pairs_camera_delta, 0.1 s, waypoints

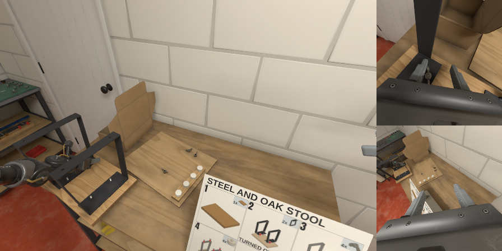R 392 36 377, -47 5 88, 82 -35 45, 70. L -472 163 894, 16 2 99, 98 12 -17, 56. Base. Camera 727, 0 -80 -60

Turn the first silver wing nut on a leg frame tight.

R: position x=+0 y=+0 z=-1 rotation rx=-0.1 ry=+0.1 rz=-0.5 | L: position x=+7 y=-3 z=+3 rotation rx=+0.1 ry=-0.1 rz=-0.1 grip=-1 | base forward=+0 left=+0 turn_left=-0.1
